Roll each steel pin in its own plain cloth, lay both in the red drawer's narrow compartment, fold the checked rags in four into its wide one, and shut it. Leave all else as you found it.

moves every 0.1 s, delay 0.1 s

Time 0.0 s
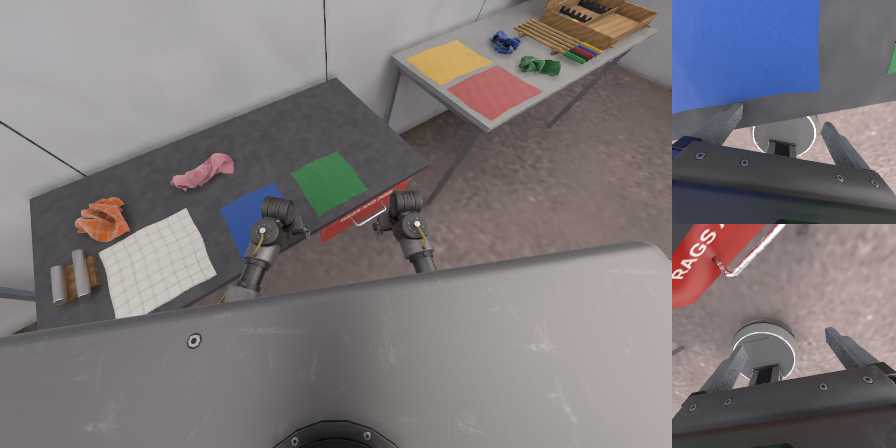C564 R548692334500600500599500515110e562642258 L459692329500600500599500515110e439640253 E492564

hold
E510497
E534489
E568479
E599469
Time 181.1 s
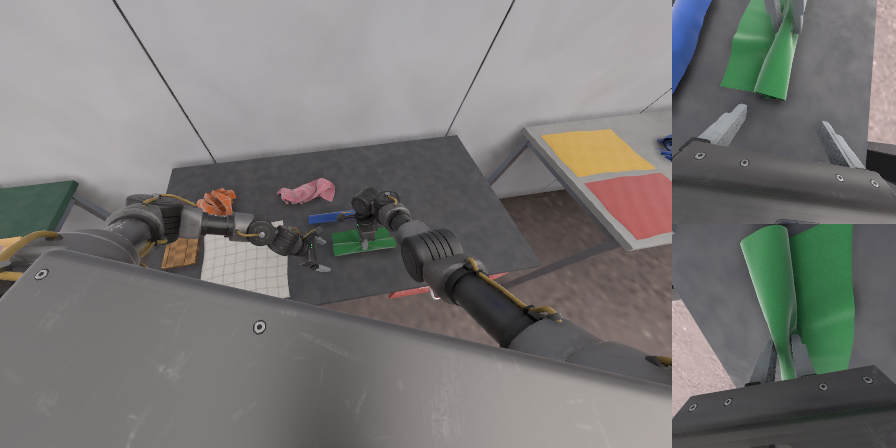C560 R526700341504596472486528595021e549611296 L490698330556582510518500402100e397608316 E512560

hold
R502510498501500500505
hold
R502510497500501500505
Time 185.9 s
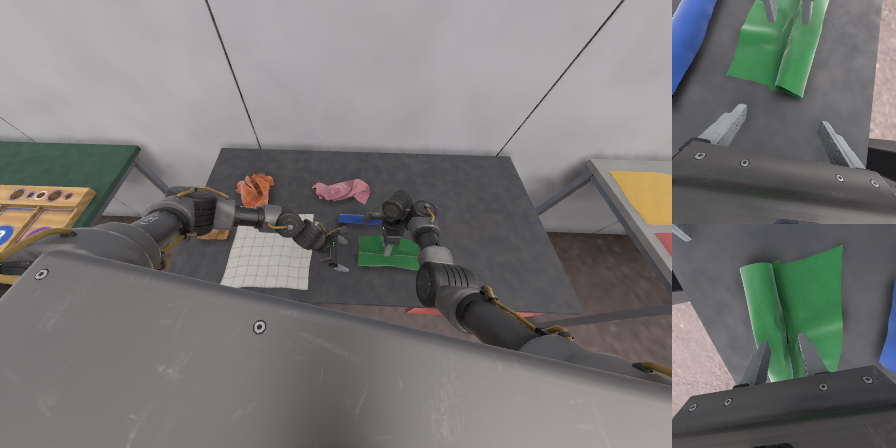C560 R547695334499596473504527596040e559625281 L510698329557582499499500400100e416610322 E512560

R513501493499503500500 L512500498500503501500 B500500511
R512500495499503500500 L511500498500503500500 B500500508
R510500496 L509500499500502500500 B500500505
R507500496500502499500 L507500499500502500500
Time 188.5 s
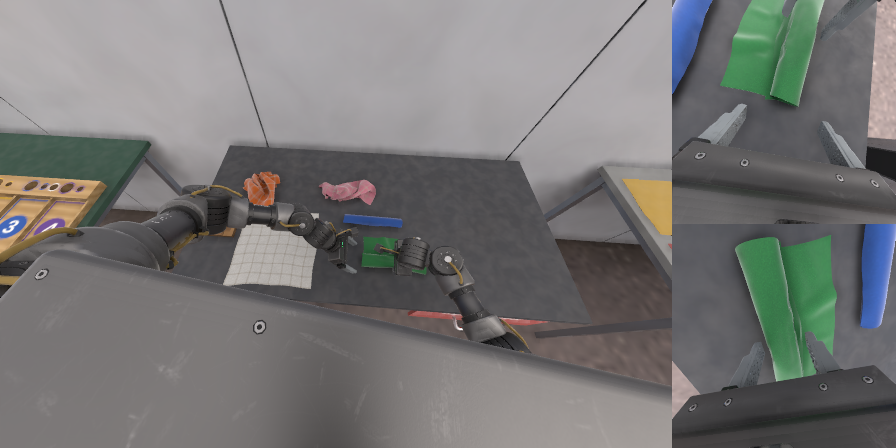C560 R553697324503596528509471595058e589638247 L516698328557582496493500400100e422610324 E512560

R501514504
R501511503503500500495
R501506503505500500500
R501503502507500499500
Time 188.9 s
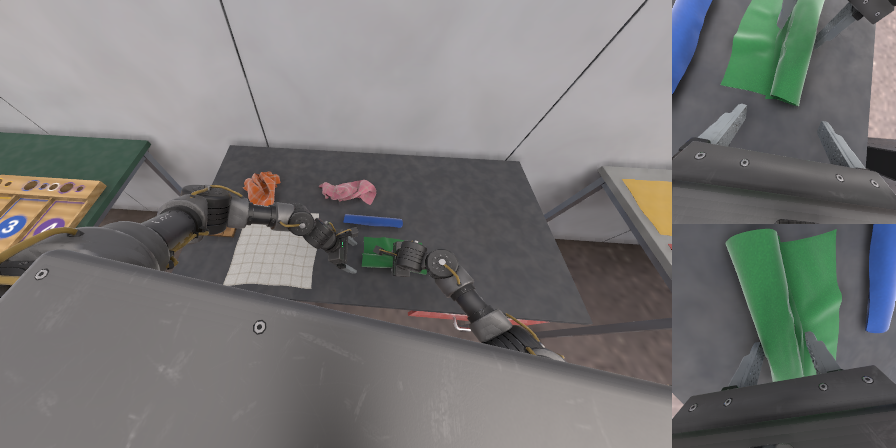C560 R554702326503595531509469595055e595635248 L517698328557582496493500400100e422610324 E512560

R500500502508500499495
R499499501509500499500
R499500500509500500495
R501500499508500500500
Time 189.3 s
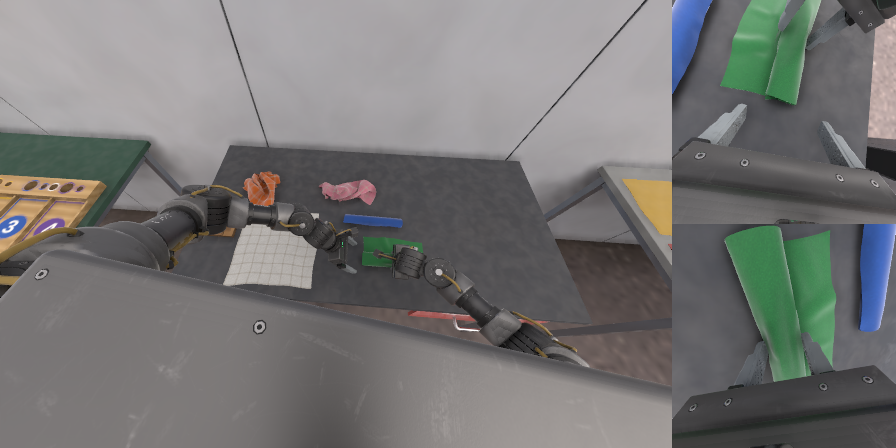C560 R554702327504591541508459591043e602632249 L517698328557582496493500400100e422610324 E512560

R501499499505500500495
hold
R500500500501500500497
hold
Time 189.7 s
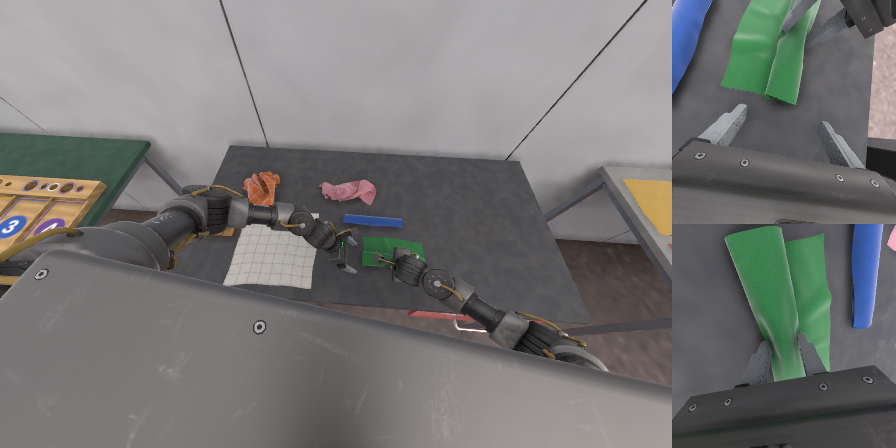C560 R554702326504588546509453588035e605631249 L517698328557582496493500400100e422610324 E512560

R500500500
hold
hold
hold
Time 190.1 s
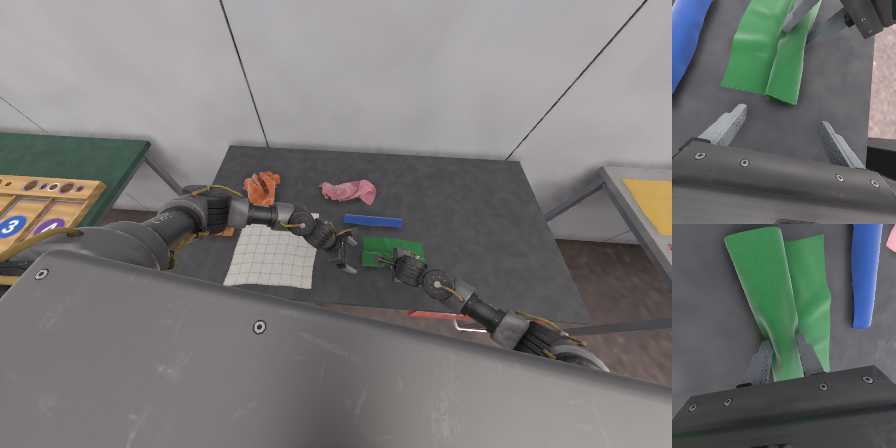C560 R554702326504588547509453588035e605631249 L517698328557582496493500400100e422610324 E512560

R500500500500500500494
hold
hold
R500500500500500500494
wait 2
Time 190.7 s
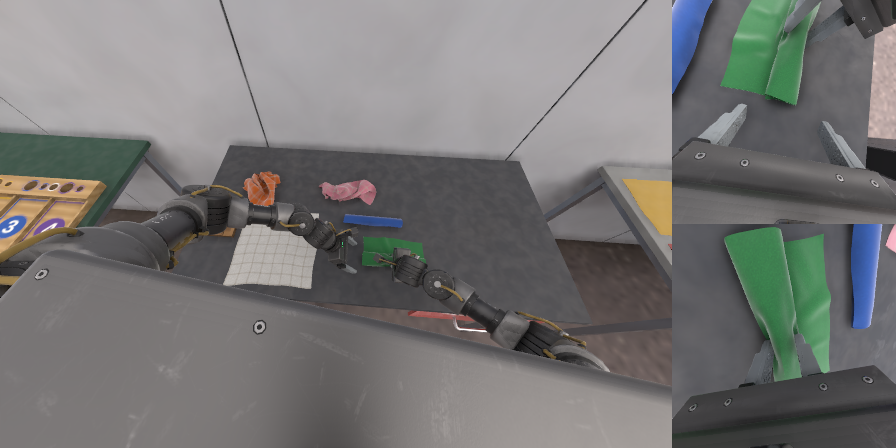C560 R554702326504588547509453588031e605631249 L517698328557582496493500400100e422610324 E512560

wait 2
R499500501493500500500
R500500502486500501500
R500500503482500502500
R500500502481500502500
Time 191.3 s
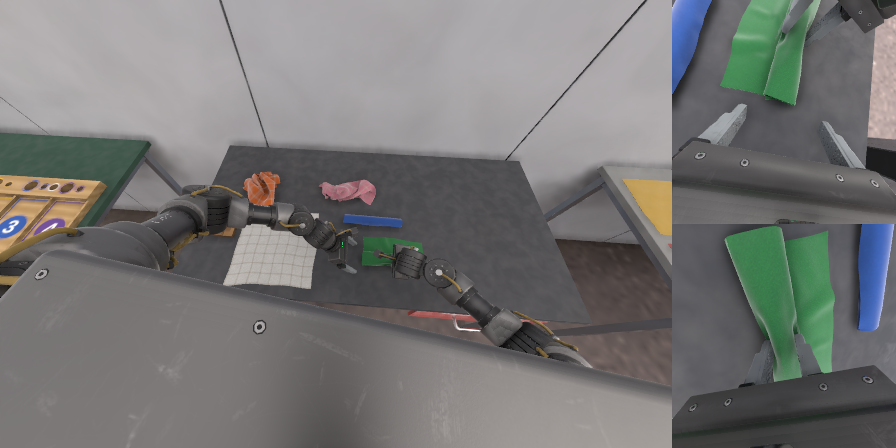C560 R554702327503594533509466594031e596635249 L517698328557582496493500400100e422610324 E512560

R501500502481500501500
R501500502481500501500
R501500501481500501500
R501500501481500501500
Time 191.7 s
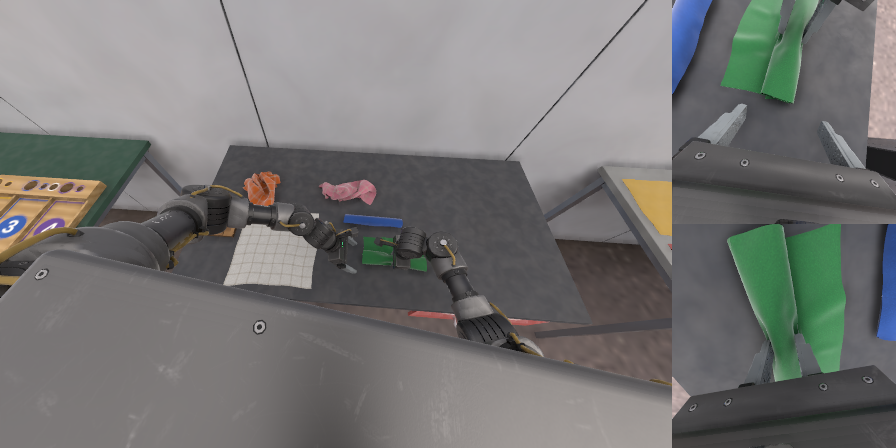C560 R554702328500600508510492599031e577637259 L517698328557582496493500400100e422610324 E512560

R500500502482500501500e469487536
R500501502482500501500e475485535
R499501501481500501500
R499501501481500502500e493477537
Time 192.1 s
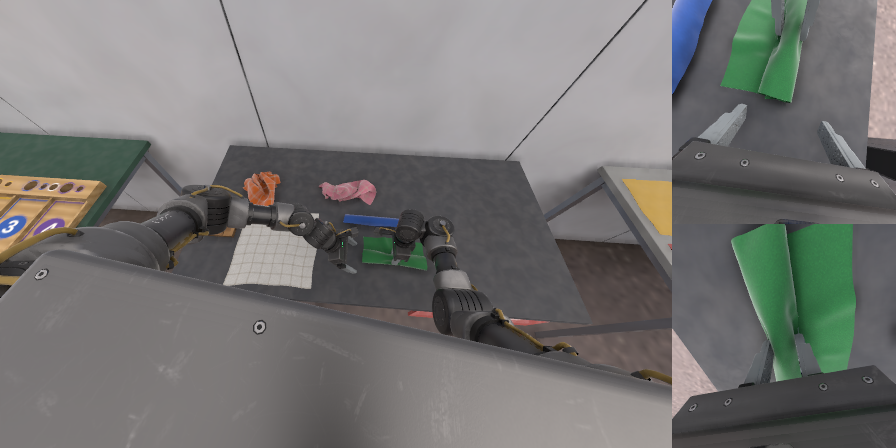C560 R554702329498599483509517598031e567630274 L517697328557582496493500400100e422610324 E512560

R500501502482500502500
R500500502482500502500
R500500503482500501500
R500500502483500501500e498458544
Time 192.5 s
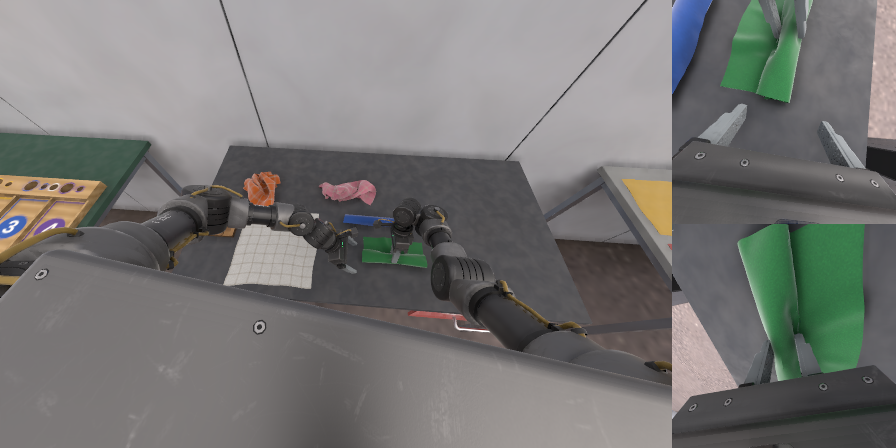C560 R554702329496591459508541591031e567618290 L517698328557582496493500400100e422610324 E512560

R501500501489500501500
hold
hold
hold
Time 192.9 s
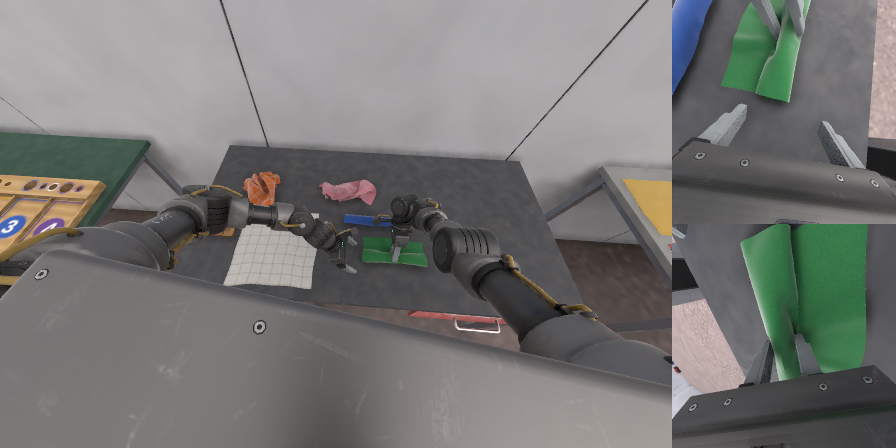C560 R554702330495587450508550586031e566610297 L517698328557582496493500400100e423610324 E512560

R501500500
hold
hold
R501500500
